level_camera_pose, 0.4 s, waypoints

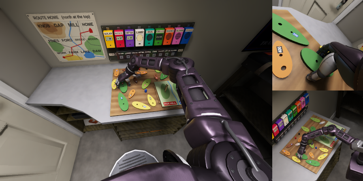R -87 479 443, 0 100 0, -97 0 -23, 67, tips 13 0 105, 18 79 105, 3 79 105, -10 80 102, -23 79 90. Base. Head -17 50. Camera 504, 0 77 64, 100 0 0
R478620361500600500403500477067t500500500i500500500m500500500r500500500l500500500 B500500500 E500500

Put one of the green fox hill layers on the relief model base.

R478621361500600501403500477068t500500499i500501500m501500500l500501499 E501500
